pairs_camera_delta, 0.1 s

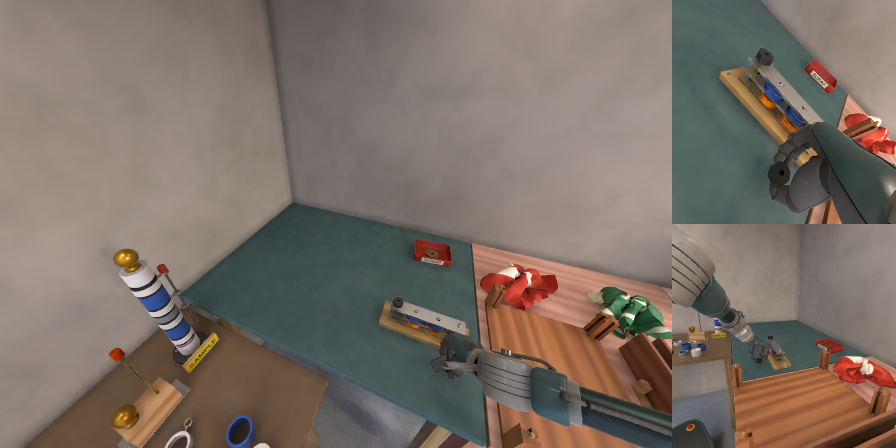R 294 366 583, 0 82 57, 15 -56 81, 23, tips 15 26 125, 24 64 126, 7 65 125, -10 40 61, -21 39 55. Base. Camera 1452, 0 -82 -57

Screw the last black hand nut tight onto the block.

position x=+1 y=-33 z=-23 rotation rx=-0.1 ry=-2.4 rz=-1.9 grip=-15 thumb thumb_x=+2 thumb_y=+14 thumb_z=-4 index index_x=-1 index_y=-8 index_z=-2 middle middle_x=-1 middle_y=-7 middle_z=-3 ring ring_x=+0 ring_y=+1 ring_z=-2 little little_x=+0 little_y=+0 little_z=-2 | base forward=+0 left=+0 turn_left=+0.0
